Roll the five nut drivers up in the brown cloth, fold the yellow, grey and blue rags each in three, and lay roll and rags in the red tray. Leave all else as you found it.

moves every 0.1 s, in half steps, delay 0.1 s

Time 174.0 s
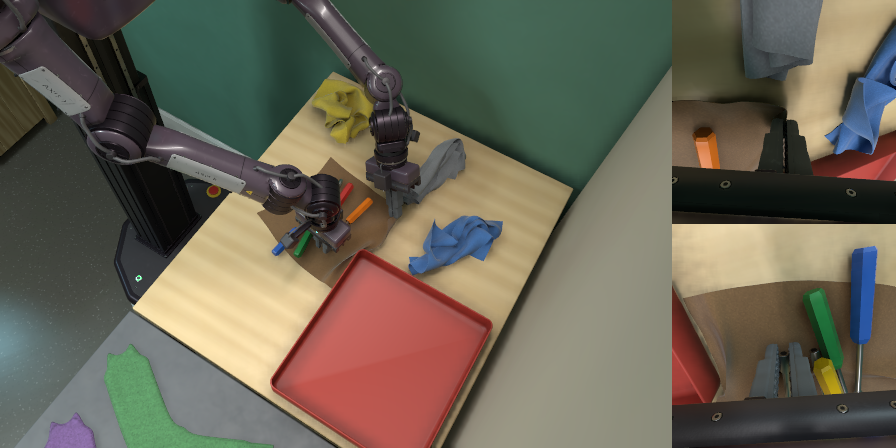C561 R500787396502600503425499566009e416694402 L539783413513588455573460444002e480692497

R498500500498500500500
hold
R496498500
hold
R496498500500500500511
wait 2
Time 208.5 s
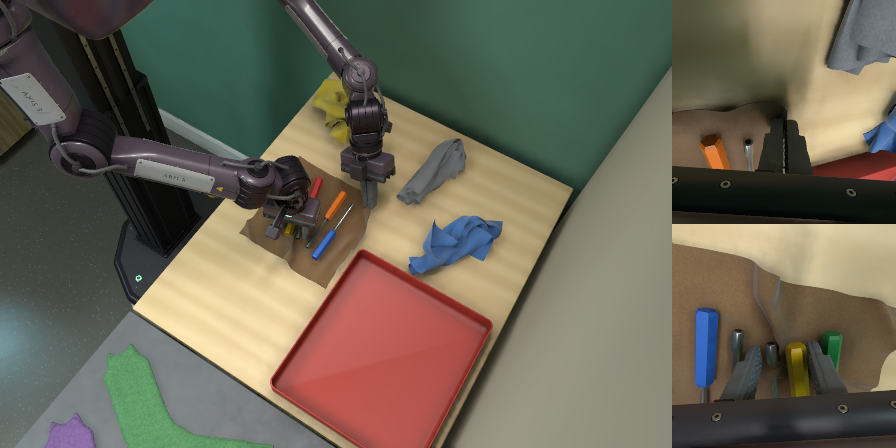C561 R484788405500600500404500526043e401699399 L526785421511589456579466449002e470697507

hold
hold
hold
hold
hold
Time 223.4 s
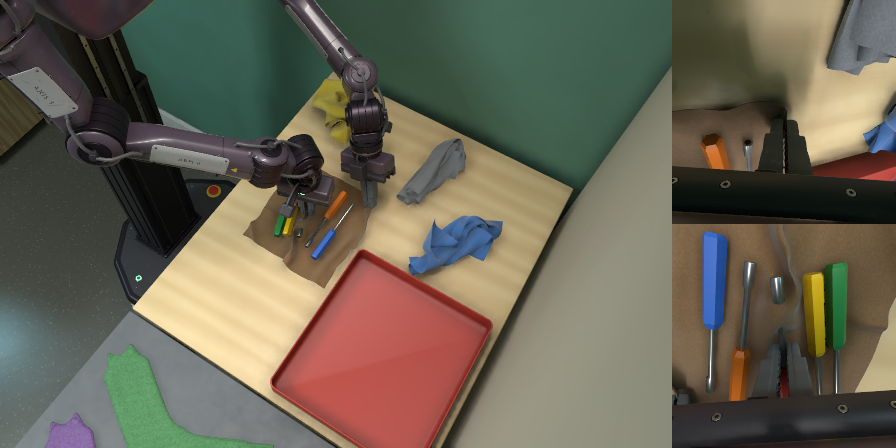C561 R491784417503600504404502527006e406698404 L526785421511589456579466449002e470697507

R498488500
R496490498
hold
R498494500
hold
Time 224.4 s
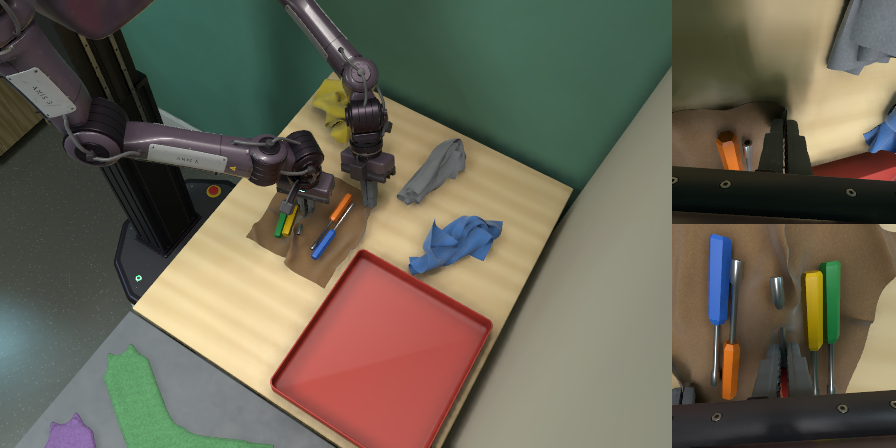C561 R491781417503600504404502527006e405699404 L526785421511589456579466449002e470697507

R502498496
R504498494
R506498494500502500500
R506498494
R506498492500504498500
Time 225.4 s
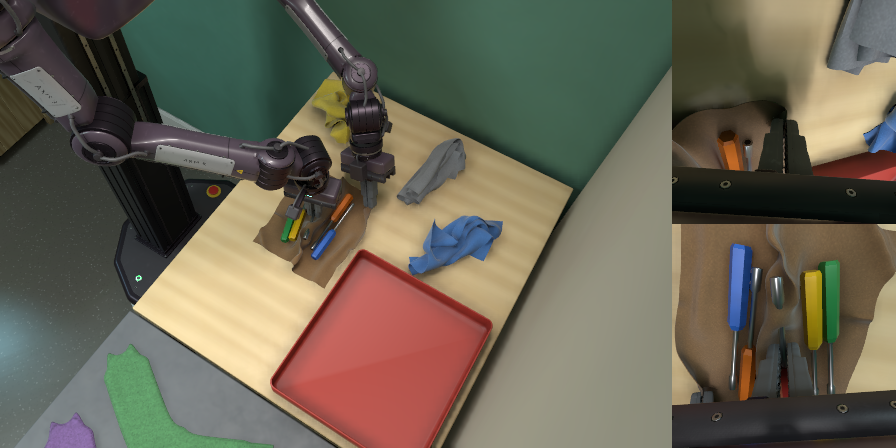C561 R495781414503600504405502530006e408697404 L526785421511589456579466449002e470697507

R508496492
R508496492500502500500
R506498492500502500500
R504498494
R502498496
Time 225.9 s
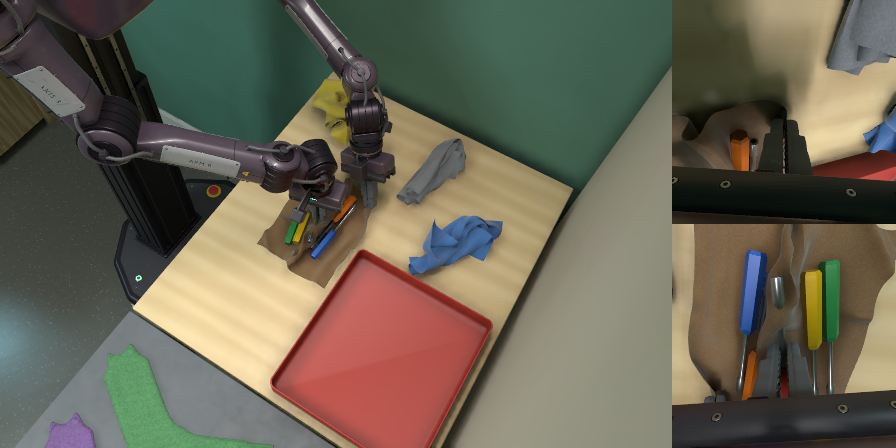C561 R498781411503600504405502532006e411696403 L526785421511589456579466449002e470697507

hold
hold
hold
R496498502
R492498504
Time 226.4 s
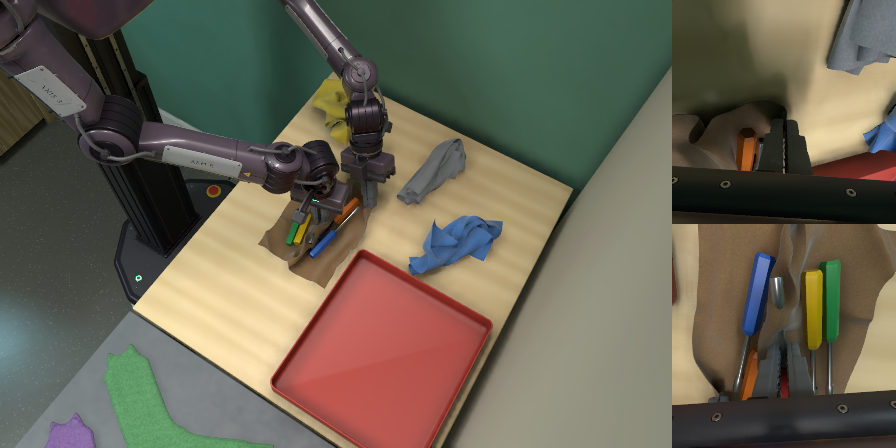C561 R498781411503600504405502532006e412696403 L526785421511589456579466449002e470697507

R488500506498502500500
R486502508
R486504510
R484504510500500502500
R484506508
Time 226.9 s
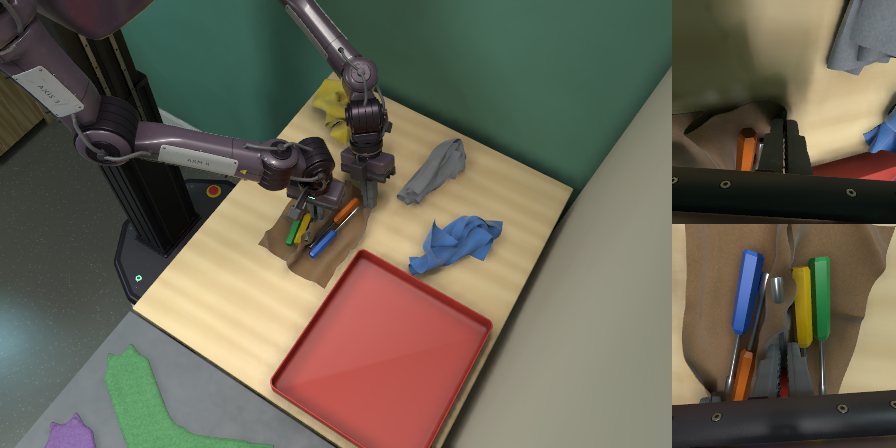C561 R496781413503600503406502533006e410697404 L526785421511589456579466449002e470697507

R486506508
R486506508498502500500
R484506508498502502500
R484508508498500502500
R486510506498502502500
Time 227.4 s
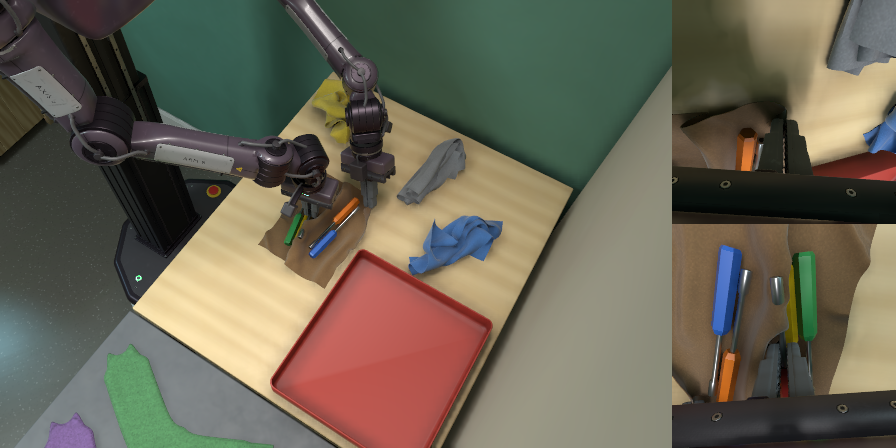C561 R493783415502600502406501534006e408698404 L526785421511589456579466449002e470697507

R486512506498502502500
R484516506498500502500 L498498500
R484518506498500502500
R484520504
R486520504
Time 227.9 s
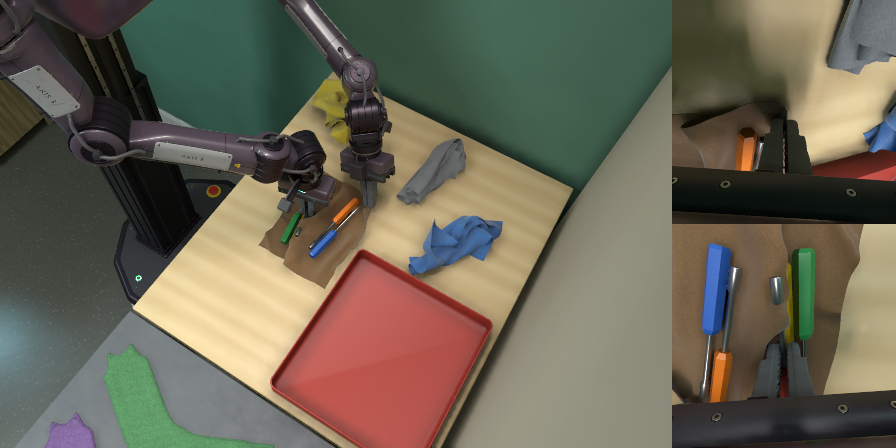C561 R491784416501600499406502535006e407698404 L526785421511589456579466449002e470697507

R486520504
hold
hold
R498498500500500500500
hold
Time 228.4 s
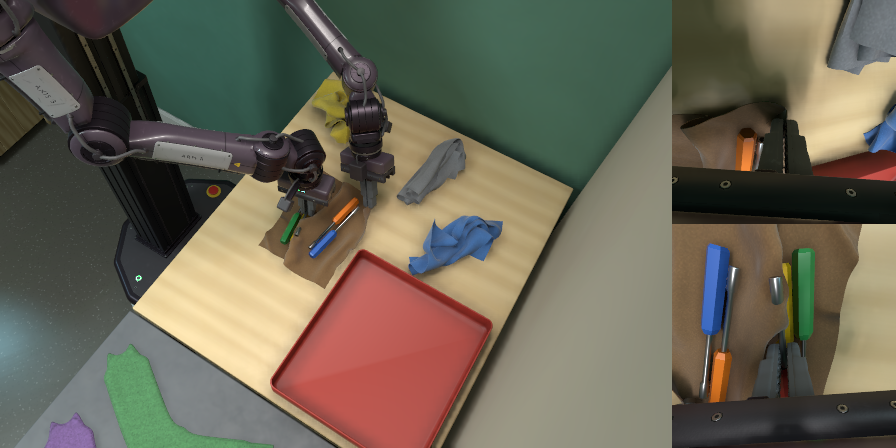C561 R491784416501600499406502535006e407698404 L526785421511589456579466449002e470697507

hold
hold
hold
R498500500500500500510
hold
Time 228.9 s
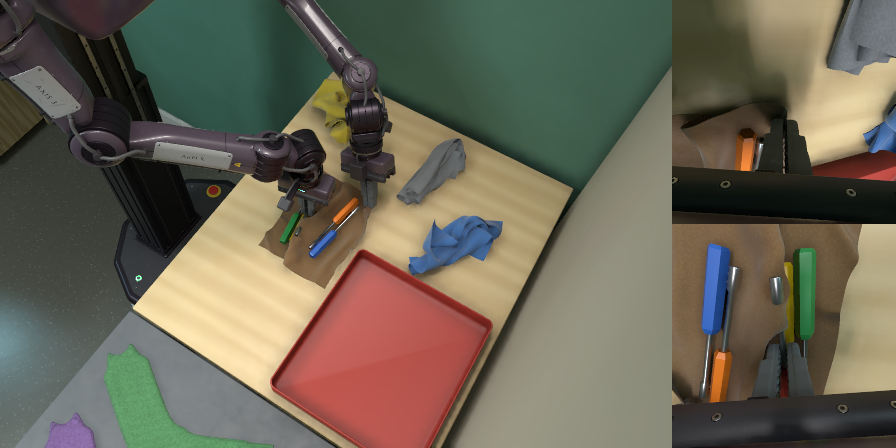C561 R491784416501600499406502535006e407698404 L526785421511589456579466449002e470697507

L498498500
hold
hold
hold
hold
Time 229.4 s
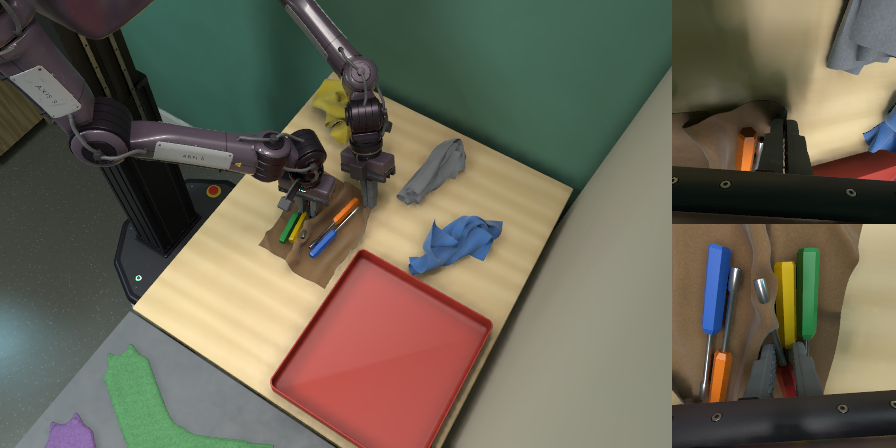C561 R491784416501600499406502535016e407698404 L526785421511589456579466449002e470697507

hold
hold
hold
R492508502502500500500 L500498500502498500500
R486512504502500502503 L502498498506498502500
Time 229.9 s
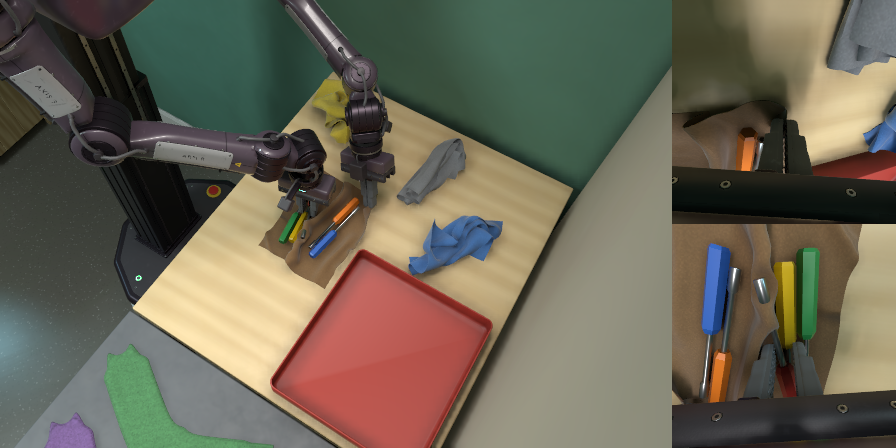C561 R491784416501600499406501535016e407698404 L526785421511589457579466449002e470697507

R486510504502500502500 L502500496508498504500
R496496500502500500504 L504502498512498506500
R498488498 L508500498514498506500
R500484498 L506498496514498508500
R498484500502500502500 L504500496514498508500
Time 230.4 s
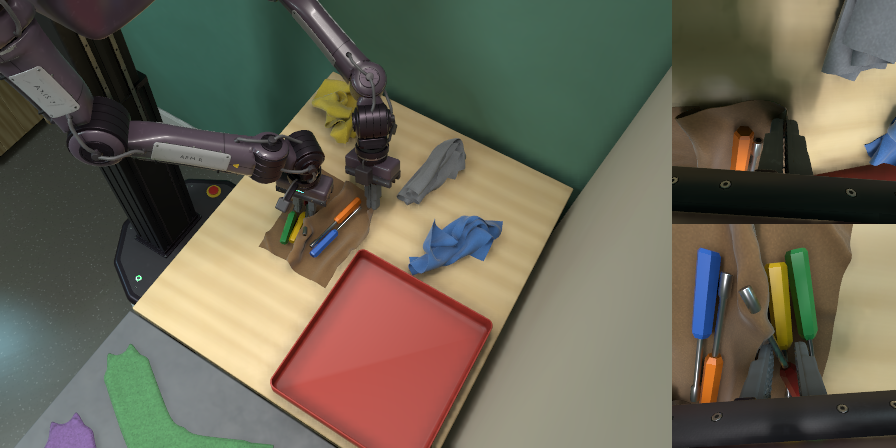C561 R490784417500600500406500535020e406698404 L528785420507594466582475448002e473696502

R496484500502500502504 L506500498514498506500
R496484500 L506498498514498506500
R496488500 L504498498512498506500
R498490500 L502498498510498506500
R498492500 L500498500508500504500
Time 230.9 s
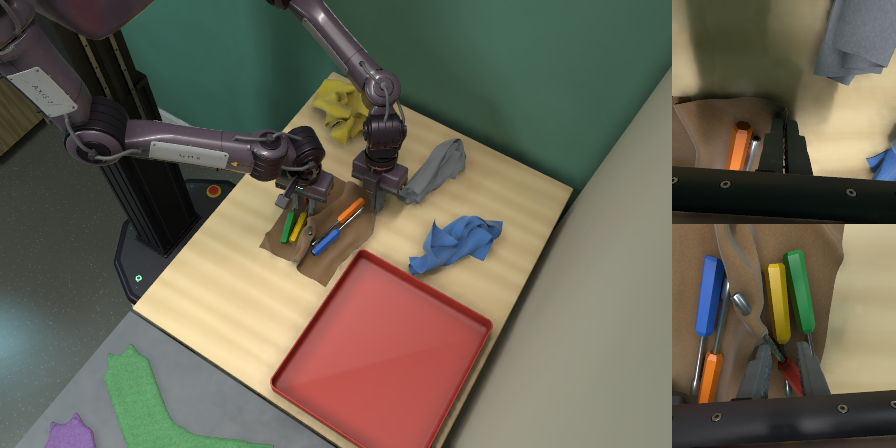C561 R490780417499600501406499535024e405699405 L529786419501597477584487447002e478692493

L500498500
hold
R498498500
hold
hold
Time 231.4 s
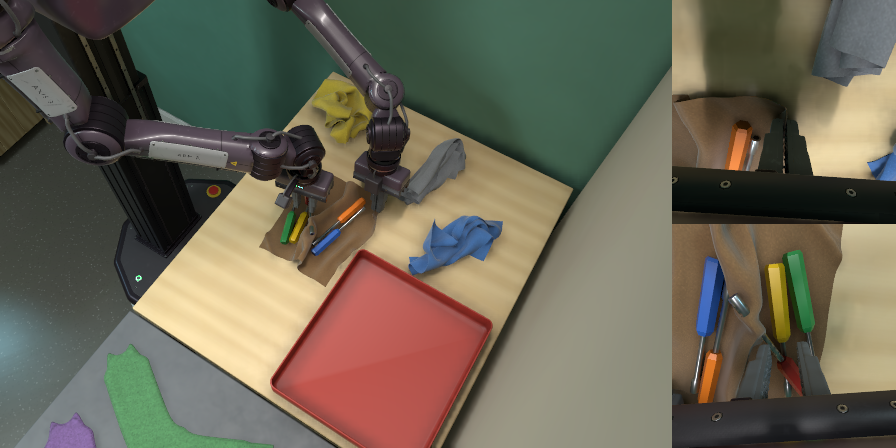C561 R490780417499600501406499535024e405699405 L530786419499598480584489447002e480691490

hold
R498496500 L498498500500500500510
R498494500 L498498500500500500507
R498490498
R498488498 L498498502500498500511
R498488496
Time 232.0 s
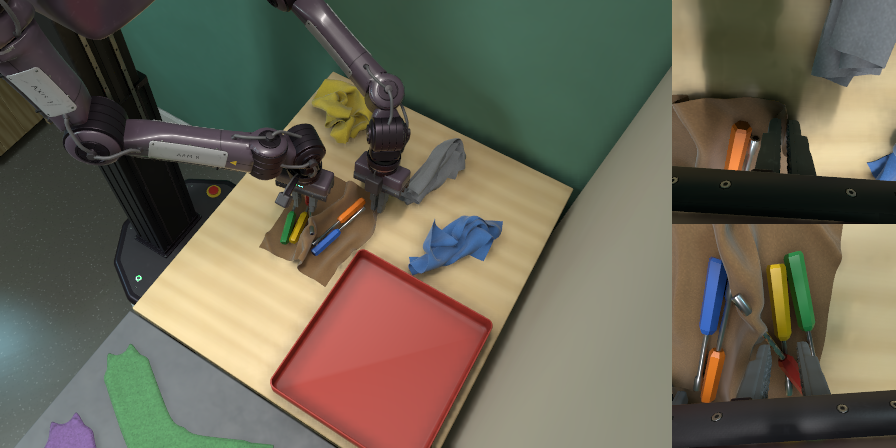C561 R490778417499600501406499535024e404699405 L530786419499598480584489447011e480691490

R498488496 L496496500500500500512
R498486494 L496496500
R498486494 L498498500500500500505
R498488492 L498498502
R498490492 L498496500500500498506
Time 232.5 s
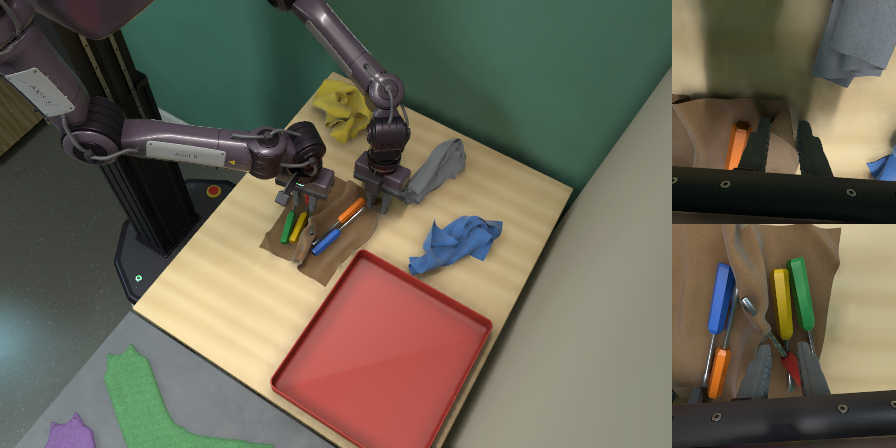C561 R490775415499600501406499535024e404699405 L530786419499598480584490447025e480691490

R498490492 L496496500
R498490490500500500504 L496496500500500500500
R496492486502502500500 L498492502
R494492482502506498507 L498486502502498500500
R492492476502506496500 L498480506
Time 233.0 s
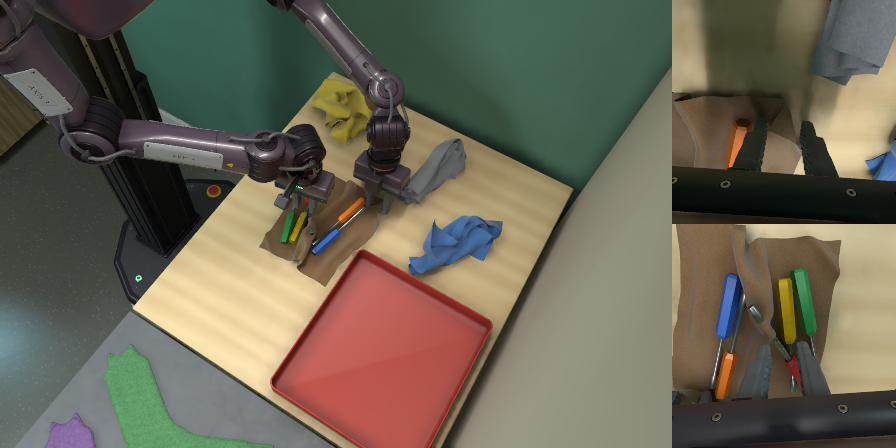C561 R490773412499600502407498536026e403699405 L530784420500598480585489448031e480691491

R490492470502506496503 L498474508502498498500
R486492466504506498500 L496468508
R486494464504506498504 L498466508502498500500
R486494462502506498500 L498468508502498500500
R486496464502506498500 L494470508502498500500
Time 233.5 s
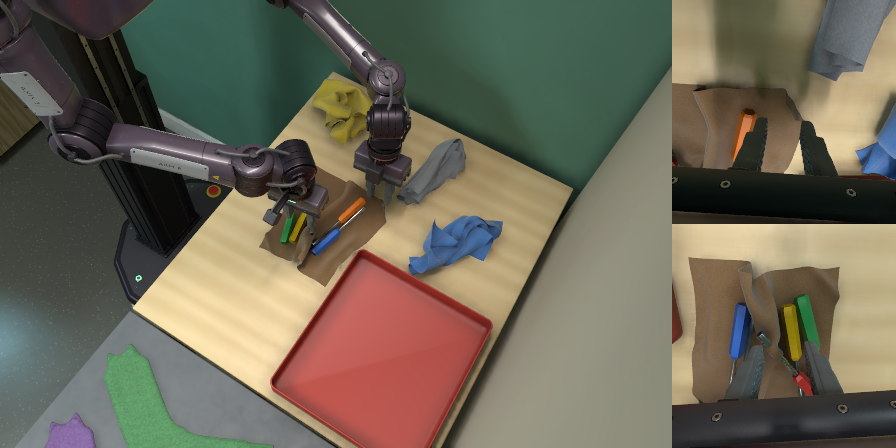C561 R487771403502600505409500541039e399700405 L530777421501598482585490449031e478693494

R488496470502506496500 L492476508502496500500
R490498474502506498500 L488482508504492502500
R490498476502506500500 L482486510504490504500
R490498478502506498500 L474488514504488504500
R490500480502506498500 L464490520506488506500
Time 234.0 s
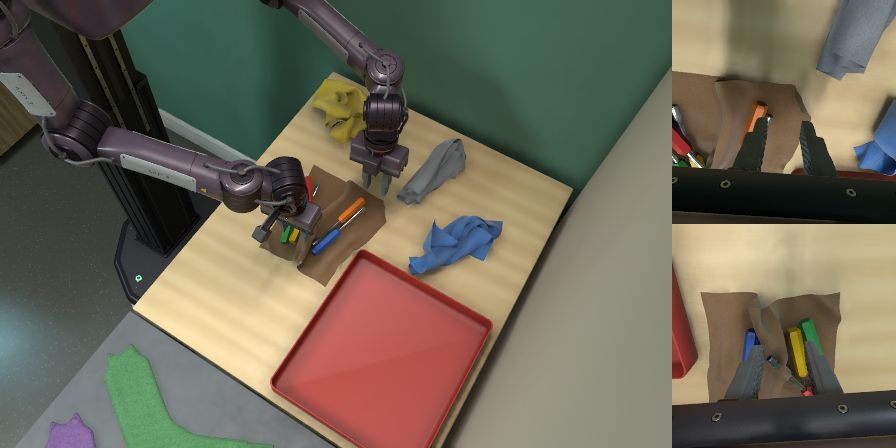C561 R485771395504600507412500547039e396701405 L527772424500599484589493455031e475695496

R490500480502506500500 L458490524506488506503
R492498482502506500500 L452492528506488506500
R492498484502506500500 L446494532506488506500
R494498486502506498500 L444494532504488504500
R494498488 L446496530504490504500
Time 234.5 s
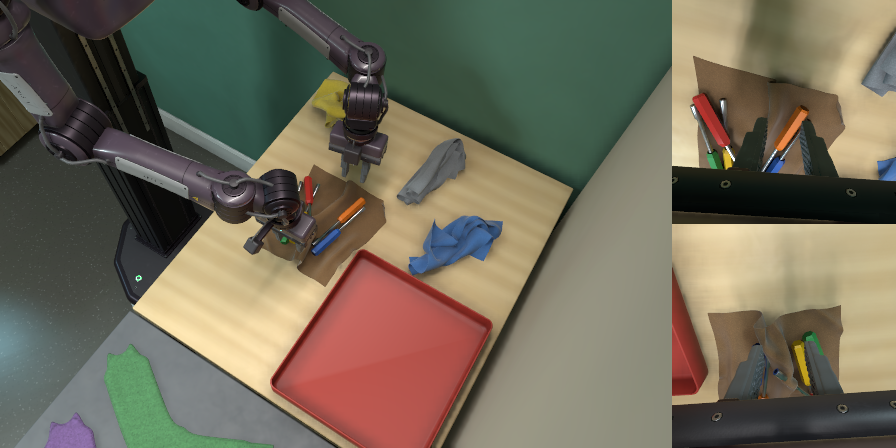C561 R483771390505600509414500552039e395701406 L515770431497599489594499465033e464699499

R494498490500504500500 L456498524504492504500
R496500494 L470498516502494504500
R498500498 L484498508
hold
L498500500
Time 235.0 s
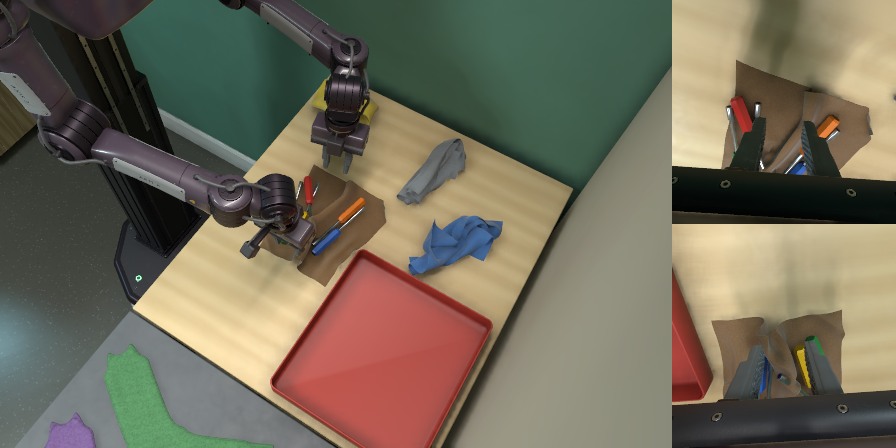C561 R483771388505599509416500554039e395701406 L506769435494599490595503470034e455701502

hold
R498498500 L496498500
R500498500 L488498496502496498500
R504500500500500500503 L478500488504490498500
R508500498 L470502482504486498500
R510502498500500498504 L462502476504482498500
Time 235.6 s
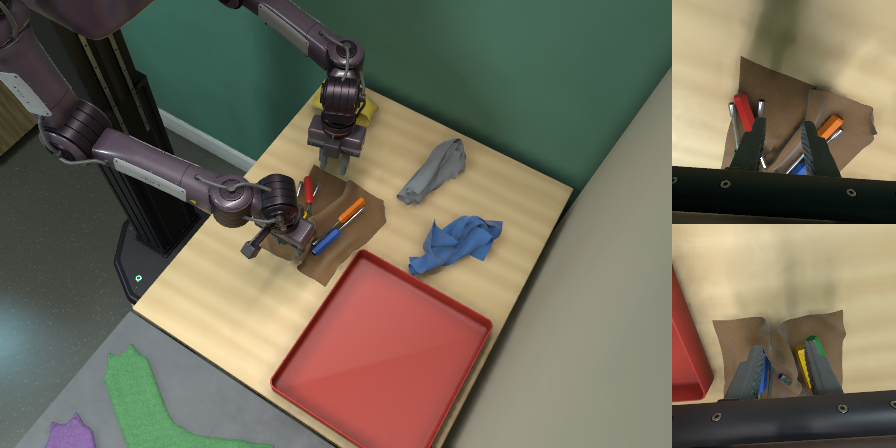C561 R483771388505599509416500554039e396701406 L504770434495600492596502474034e454701502

R510506498 L458506474506478498500
R508508498500500500505 L460508474506476498500
R508510498 L466512478506476496500
R506512500 L472514484506476496500
R502514500 L480516490506478498500
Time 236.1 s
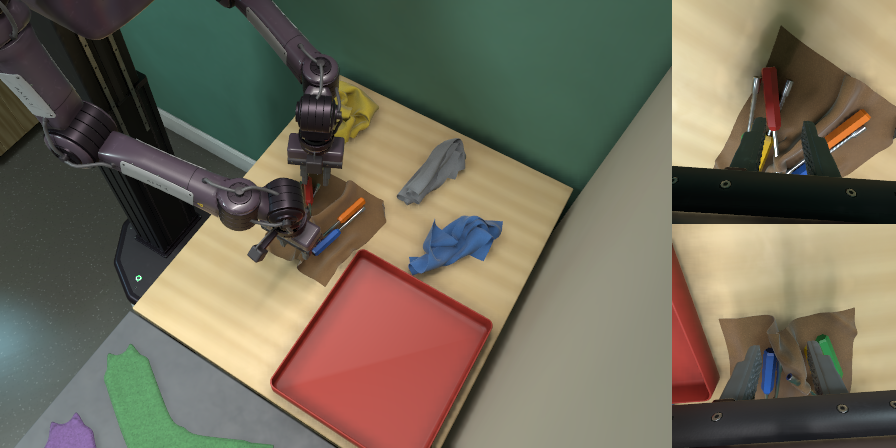C561 R486773387506599509416500554044e399700404 L494772427499600497600501494034e453701503

R502516500 L488516494506480498500
R500522500 L494522498
R498530502 L498528500500496500500
R498536502 L498534502
R498538500 L498536502
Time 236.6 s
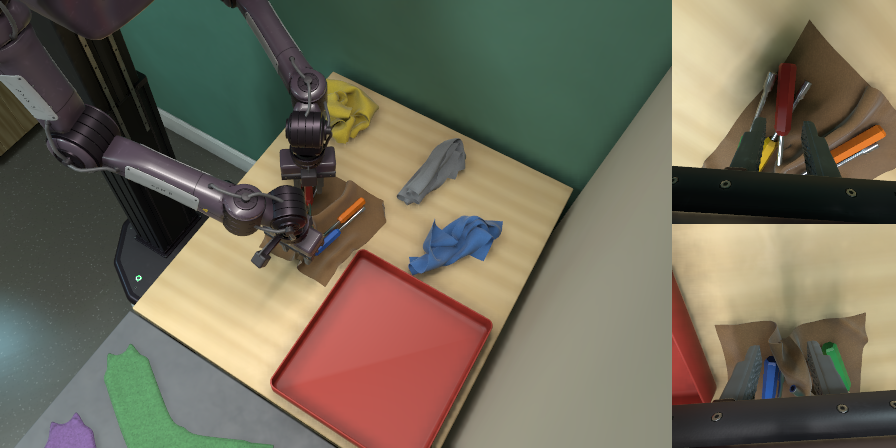C561 R487779387506599509416500554044e400700402 L492778425500600501600500508034e455701502

R498532500 L500530502
R498522500 L500520502
R498510500 L498510500
hold
hold
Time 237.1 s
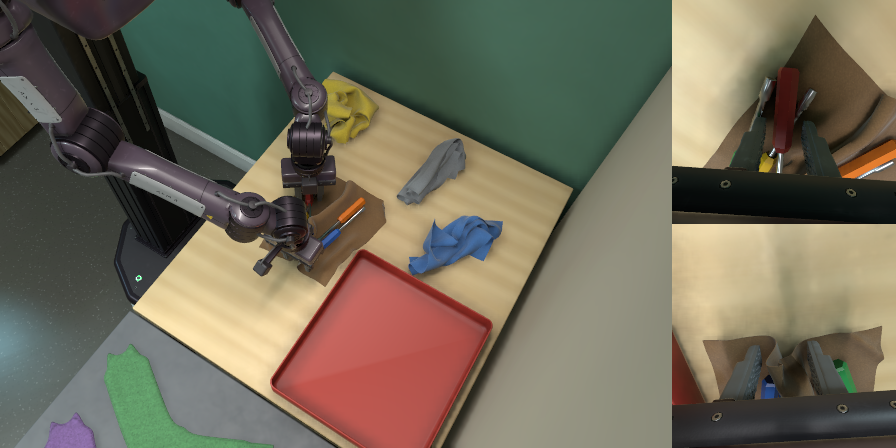C561 R487787387506599509416500554044e402699399 L492785425500600501600500508034e458700502

hold
hold
hold
hold
hold
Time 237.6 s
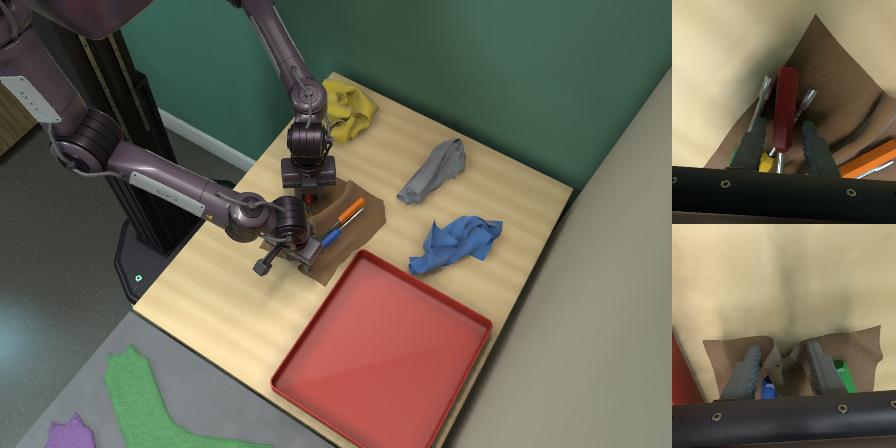C561 R487787387506599509416500554044e402699399 L492785425500600501600500508034e458700502

hold
hold
hold
hold
hold
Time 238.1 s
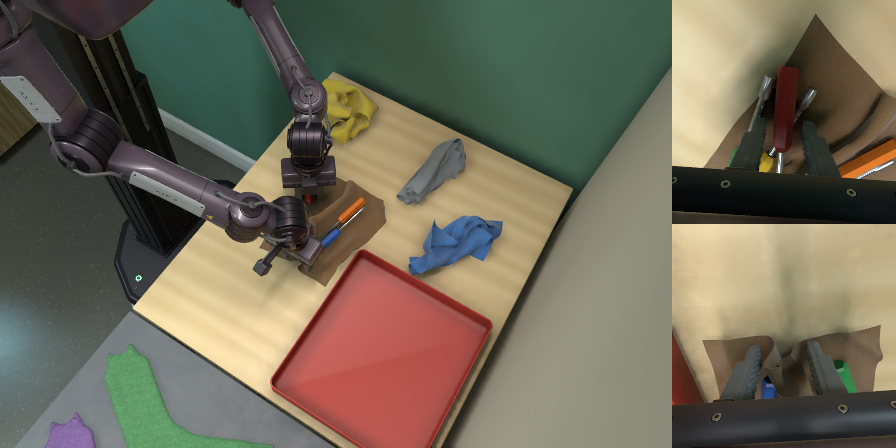C561 R487787387506599509416500554044e402699399 L492785425500600501600500508034e458700502

hold
hold
hold
hold
hold
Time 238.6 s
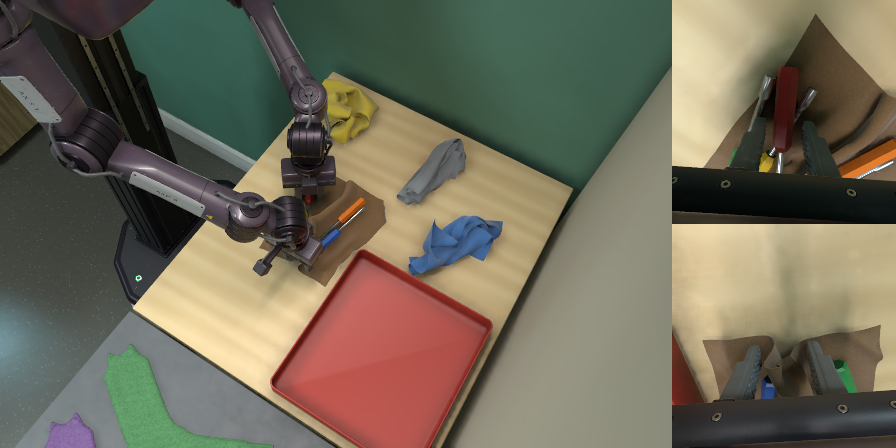C561 R487787387506599509416500554044e402699399 L492785425500600501600500508034e458700502

hold
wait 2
R498498502500500500460 L498498502500500500466
R498498502500500500460
R498498502500500500460
hold
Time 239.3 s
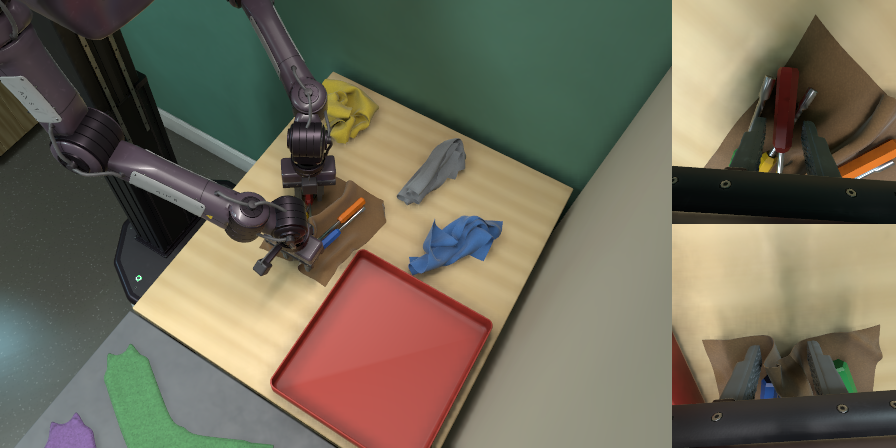C561 R487787387506599509416500554044e402699399 L492785425500600501600500508034e458700502

hold
R500500500500500498466
hold
hold
hold
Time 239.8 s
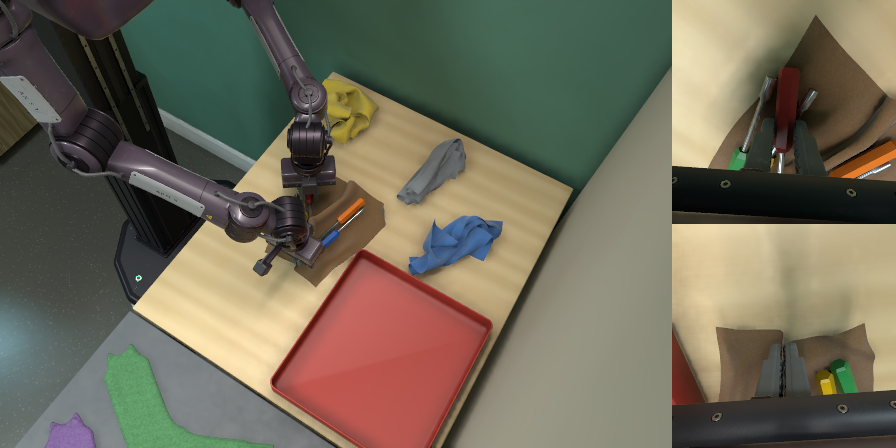C561 R487787387506599509416501554003e402699399 L492785425500600501600500508018e458700502

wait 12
R498500502
hold
hold
hold
L498500502
L498498506
L498498510
L498498512
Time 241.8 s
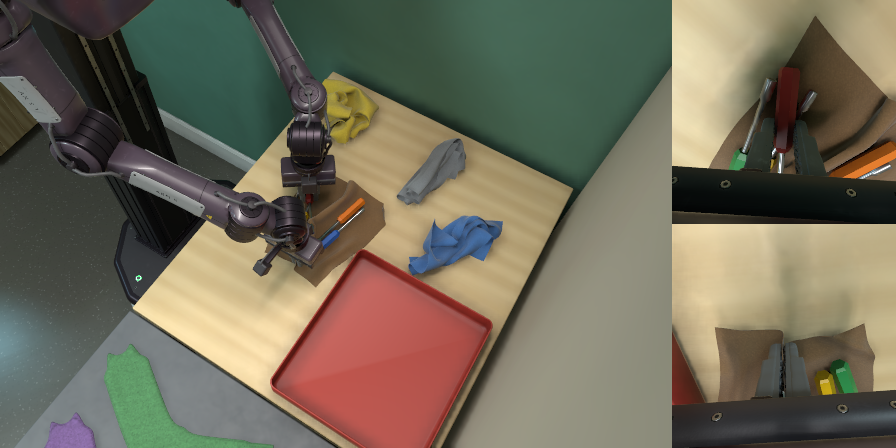C561 R487787387506599509416501554003e402699399 L492785426500600501600500508018e458700502

L498498512
L498498514
L498496514
L498496514
L498498514
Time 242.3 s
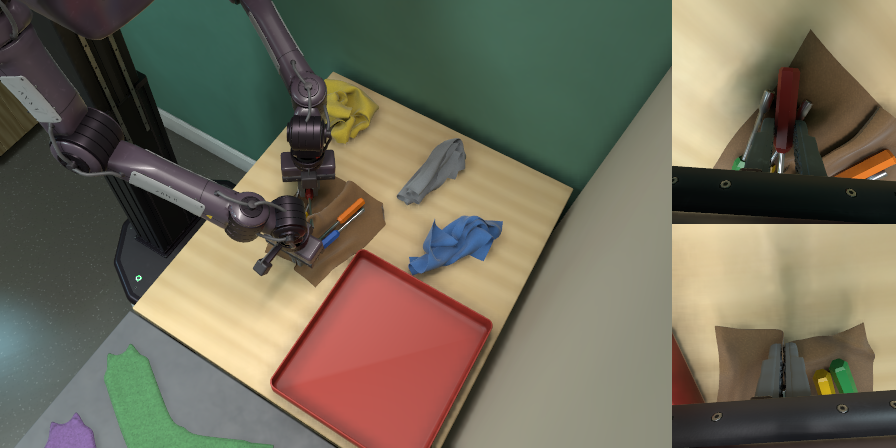C561 R487787388506599509415500553003e402699400 L491784429500600500600500508018e457701505

R498498498 L498498516
L498498514
L498496512
L498496510
L498498510
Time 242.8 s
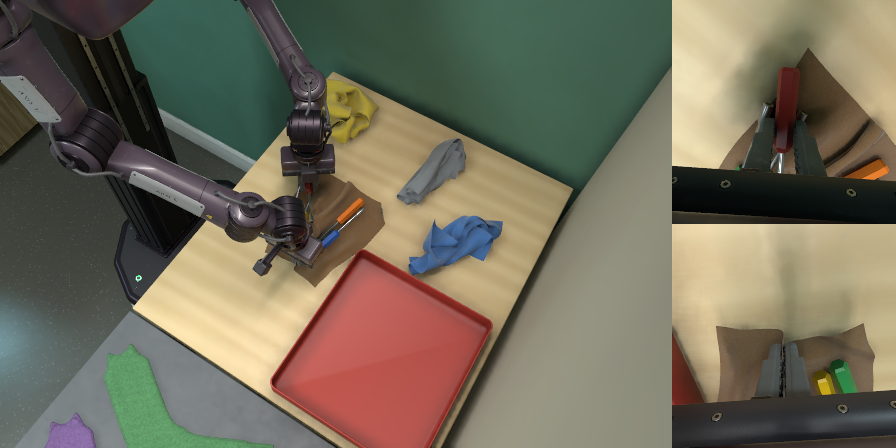C561 R487787387506599509416500554003e402699399 L491784432500600501600500508018e456701508

L496498512
L496496512
L498496512500500498500
L500498512
L498498512
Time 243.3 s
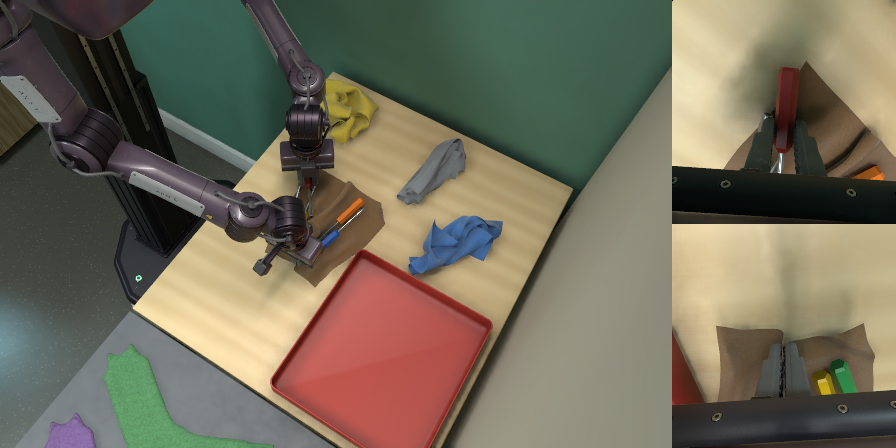C561 R487787387506599509416500554003e402699399 L491784435501600501600499508018e455701510

L496498512
L496498512
L498496512
L500496512
L498498512
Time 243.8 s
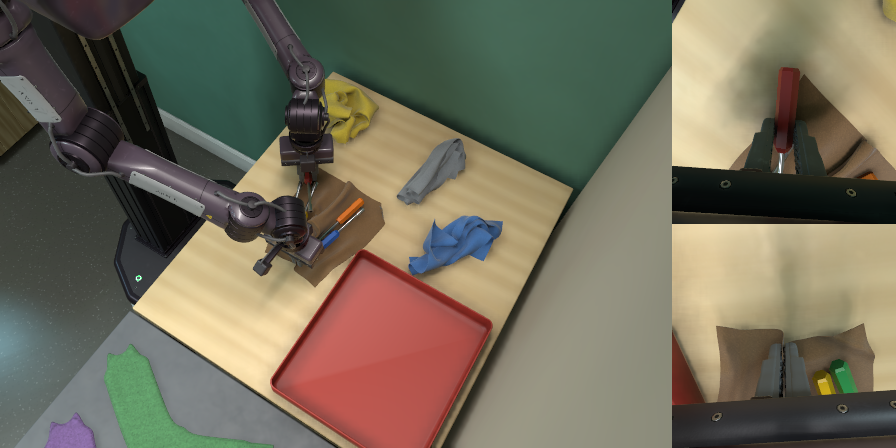C561 R487787387506599509416500554003e402699399 L491783438501600500600499508018e454700513

L496498512
L498498512
L498496510
L498496510
L498498510
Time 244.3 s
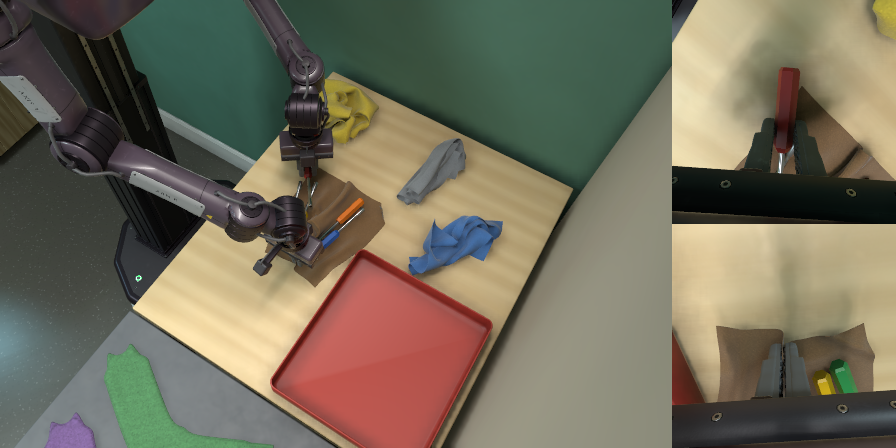C561 R487787387506599509416500554003e402699399 L491783441501600500600499508018e452700515

L498498508
L498498504
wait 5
L498500500
hold
hold
R498498500500500500510 L498496496498504500500
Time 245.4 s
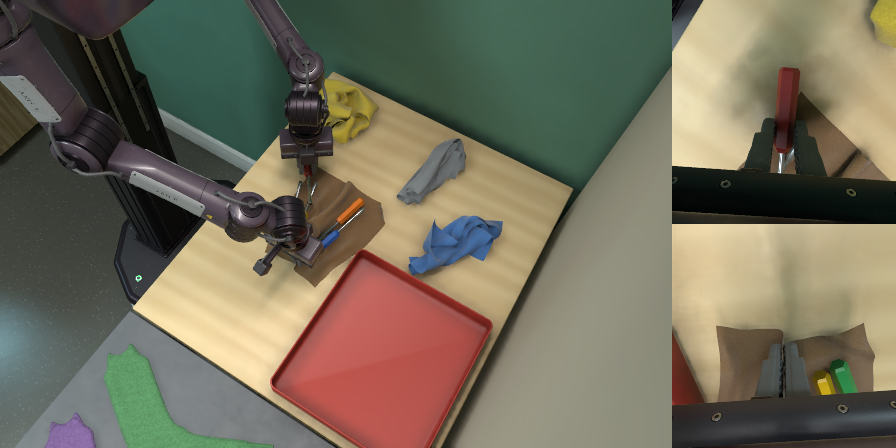C561 R487787387506599509416500554003e402699399 L490783442501600501600499508018e452700517

R498498500500500500519 L498492488498508500500
L496490480500514500500
R498498502500500502533 L494490476500518500500
L494492472500518500500
R498494500 L494494470500520502500
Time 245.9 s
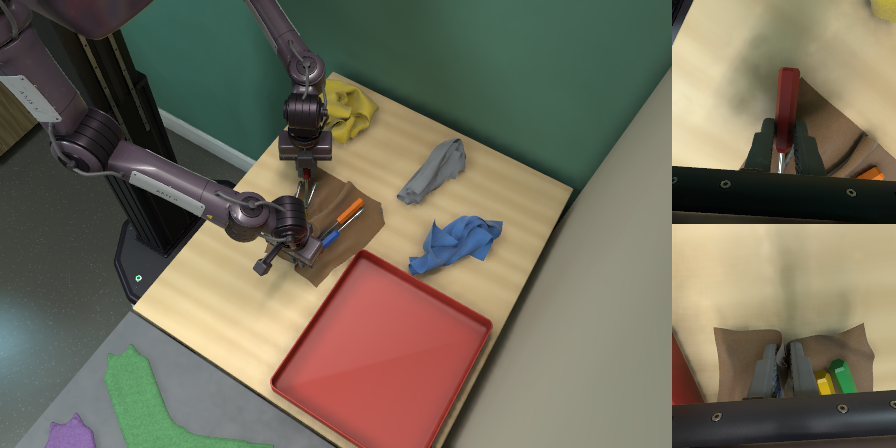C561 R487787387506599509416500554019e402699399 L490781439501600500600499498018e453700514

R496484500 L494496466500520502500
R494472500 L494498464500518500500
R492462500 L494500464500518498500
R492458500 L492502468498518500500
R492464502 L494502476498516500500
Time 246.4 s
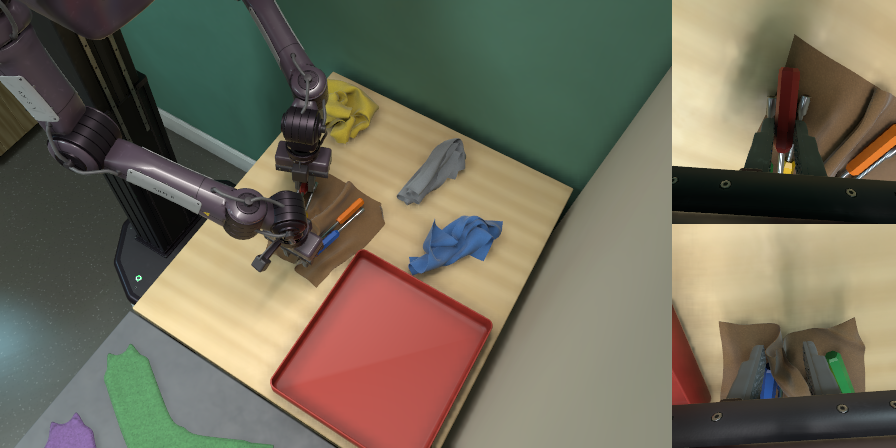C561 R486781387505599509416500554036e400700401 L489781429500600500598500480018e458700507

R488474504 L496502486500512500500
R482484506 L498504494500508500500
R476490510 L500506498
R470494512 L498510502
R468496514 L498510502
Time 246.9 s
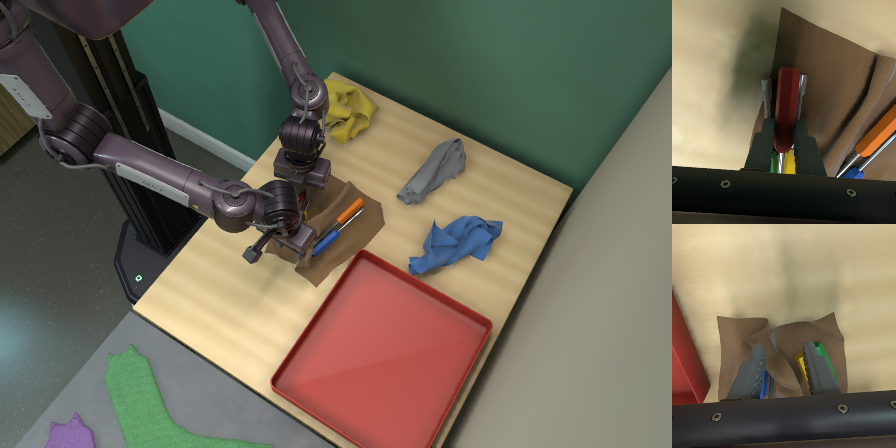C561 R483775388505599509416500554036e395701404 L489782425500600500596500471018e460700503

R474498512 L498508502
R482498510 L498506502
R490498506 L500502500
hold
hold
